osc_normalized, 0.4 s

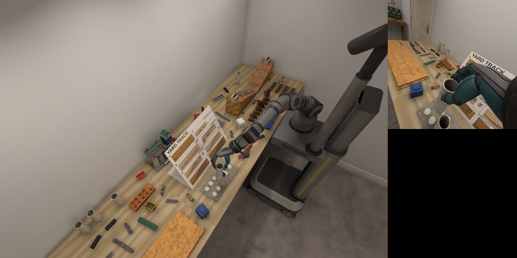R 285 644 245, -12 45 -88, 90 43 10, 29, tips 13 18 105, 18 59 105, 3 60 105. Base. Camera 48 1057 1091, 44 -48 -76, -80 -60 -8

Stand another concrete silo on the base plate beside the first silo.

[-0.018, 0.027, -0.523, 0.000, 0.001, 0.022, 0.63, 0.000, 0.000, 0.000, 0.000, 0.000, 0.000, 0.000, 0.000, 0.000, 0.000, 0.000, 0.000]
